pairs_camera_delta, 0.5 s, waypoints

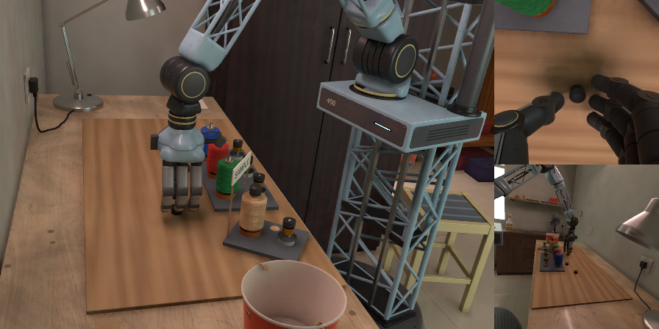R -160 74 1194, -11 91 41, 26 43 -87, 33, tips 0 -29 176, 30 27 178, 0 27 178, -30 27 178. Camera 623, 11 -91 -41

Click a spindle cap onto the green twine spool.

position x=-1 y=+15 z=+7 grip=-9 thumb thumb_x=+0 thumb_y=+5 thumb_z=+0 index index_x=+0 index_y=-5 index_z=+0 middle middle_x=+0 middle_y=-5 middle_z=+0 ring ring_x=+0 ring_y=-5 ring_z=+0
